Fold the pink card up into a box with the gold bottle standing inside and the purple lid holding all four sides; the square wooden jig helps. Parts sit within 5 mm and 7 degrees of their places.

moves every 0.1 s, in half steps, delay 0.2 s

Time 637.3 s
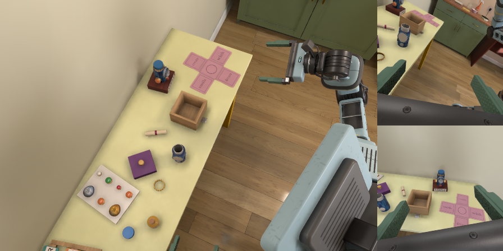C566 R556708393412537531522473594110e646751387 L502741256529535589595482477110e520767156

hold
R497506503
R495516509498502499500
R488534521494504498500
R482552534493506496500
R475568545491510495500
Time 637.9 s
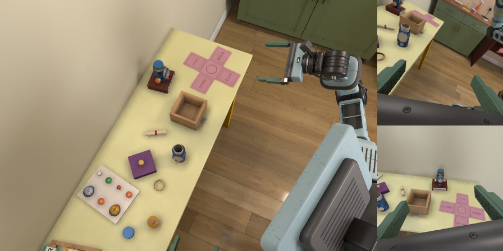C566 R555710394413538531522473594110e646752387 L502741256529535589595482477110e520767156

R473580550490512494497
R469588552487512494500
R469590555487512494500
R469588555488510492500
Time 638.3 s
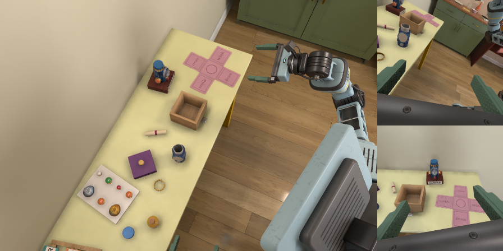C566 R549726404417544534528479594107e646758385 L502741256529535589595482477110e520767156

R469588555488510492500
R468588554487512494500
R469588552487512494500
R470586554488512492500
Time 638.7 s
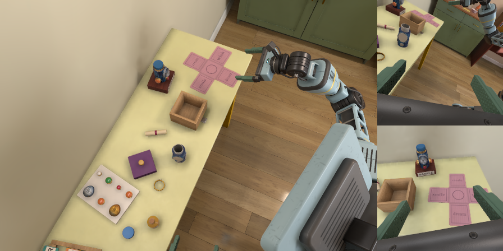C566 R543745416422551536535487593107e647762383 L502741256529535589595482477110e520767156

R470586554490512494497
R469586552488512495500
R468586554487510494500
R470580551488510495500
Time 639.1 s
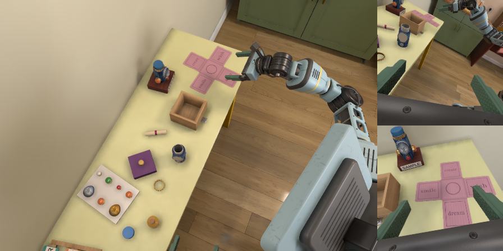C566 R536764427428558538542493590104e644761384 L502741256529535589595482477110e520767156

R474572543491510495500
R480554533493508496500
R486534522494504498500
R494518510
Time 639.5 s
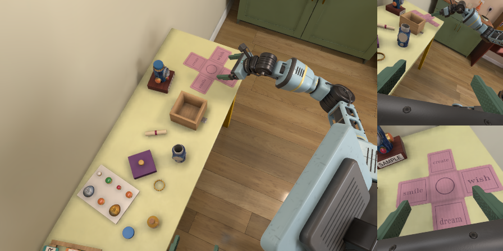C566 R530781437434564538549499587104e637761386 L502741256529535589595482477110e520767156

R497506503498502499500
hold
hold
R502502501500500500490
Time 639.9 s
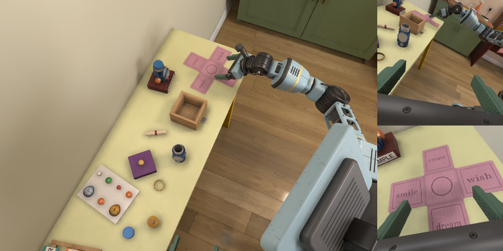C566 R529784440435566538550500586104e633763386 L502741256529535589595482477110e520767156

R502508501
R500514500500500500487
R500526500
R500536503
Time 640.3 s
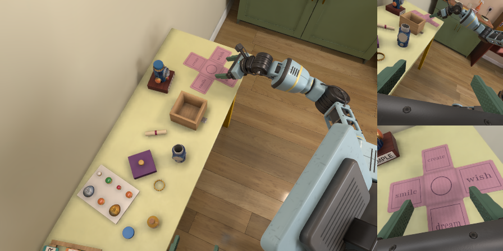C566 R529786440435566538550500586089e633763386 L502741256529535589595482477110e520767156

R500540503
R500538503
R500530500
R500518500
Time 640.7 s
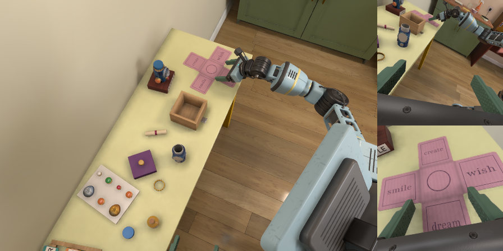C566 R529792440435566538550500586089e633766384 L502741256529535589595482477110e520768156

R500510500
R500506500
hold
hold
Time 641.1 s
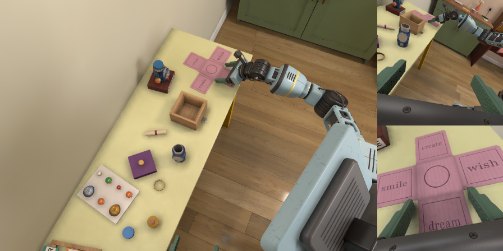C566 R529796440435566538550500586089e633768383 L502741256529535589595482477110e520767156

R500506500500500500493
hold
R500506500500500500493
R500506500498500499493
hold
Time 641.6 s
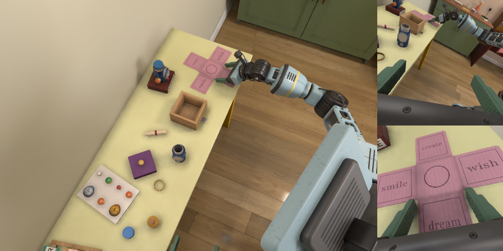C566 R529796440434565538550500586081e633768383 L502741256529535589595482477110e520767156

hold
R500506500498500499493
R500506500498500499504
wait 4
R500496500
R498482499
R498458496500498500500
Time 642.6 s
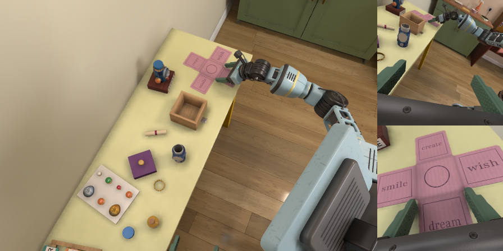C566 R529796440435565538550500586080e633768383 L502741256529535589595482477110e520767156

R499436492e501482508
R496422480500498500500e501476511
R492420467500496500500e501472511
R487432447500494500500
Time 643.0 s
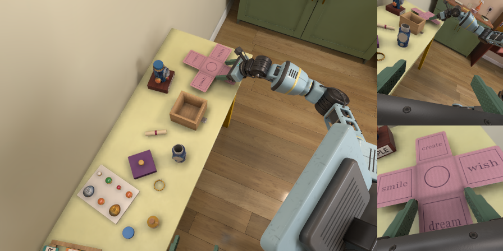C566 R529788439435566537550500587080e633765385 L502741256529535589595482477110e520767156

R483450428500494500500
R480474409500494500500
R476486398500494500500
R474494394500494500500
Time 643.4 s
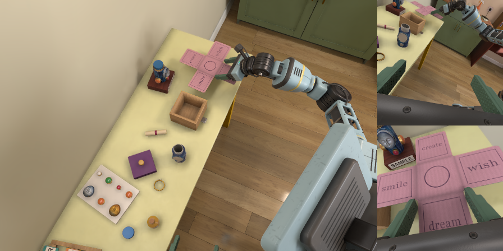C566 R527774429433566535547500588080e633760387 L502741256529535589595482477110e520767156

R476492396500494500500
R478492405499494502500
R479492419
R485494443500496500500
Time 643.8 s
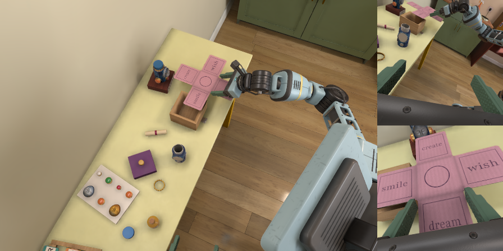C566 R521772406432566533543500590080e631763386 L502741256529535589595482477110e520767156

R491494464
R496496483
hold
R500500500
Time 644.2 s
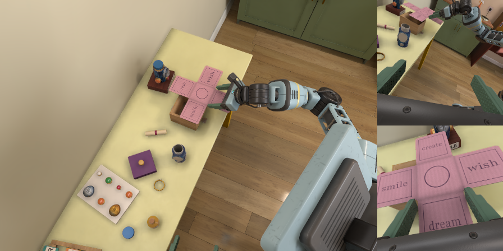C566 R518770393431565531541500591080e626765385 L502741256529535589595482477110e520767156

hold
R500500500
R495502496
R487504491
R475510484
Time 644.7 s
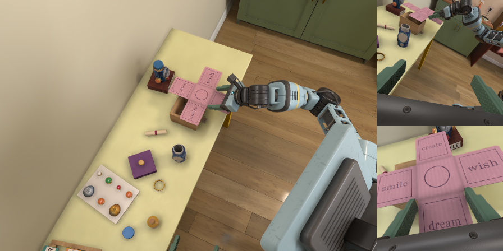C566 R518770393431565531541500591080e626766385 L502741256529535589595482477110e520767156

R465514476
R458516469
R456518468
R464520472
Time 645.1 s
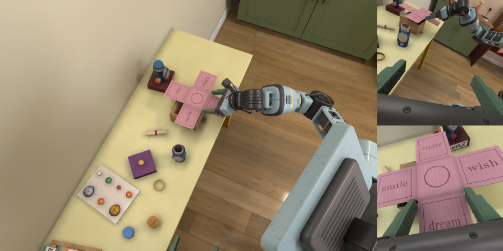C566 R512772388431566531541500591080e620769383 L502741256529535589595482477110e520767156

R473520480
R483518489
R494516495
R498514499
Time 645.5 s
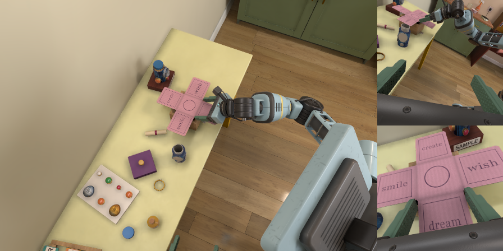C566 R505776383431566531541500591080e611773380 L502741256529535589595482477110e520767156

R500508500
R500504500
hold
hold
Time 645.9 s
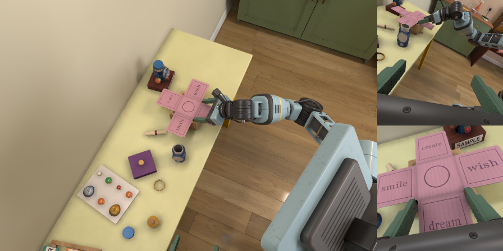C566 R504778383431565531541500591080e611774379 L502741256529535589595482477110e520767156

R500504500498502499514
hold
hold
R502504504500500500500
hold
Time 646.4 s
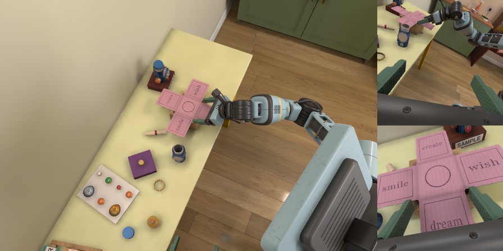C566 R504778382431565531541500591093e611774379 L502741256529535589595482477110e520767156

hold
hold
R502494501
R500482500498500499497
R495466488498496499500
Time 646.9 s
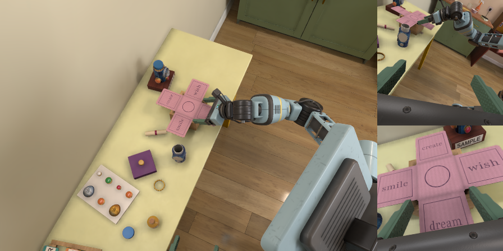C566 R504778383431565531541500591093e611774379 L502741256529535589595482477110e520767156

R486456470501492498494
R477456447503484497500
R470458427501478496497
R462464412500474494500
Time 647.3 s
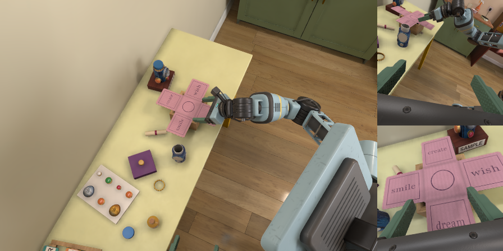C566 R503773381431566529539500592087e607772379 L502741257529535589595482477110e520767156

R458470401500470494497
R456474397501468496500
R456476397501470496497
R456482397500470494500
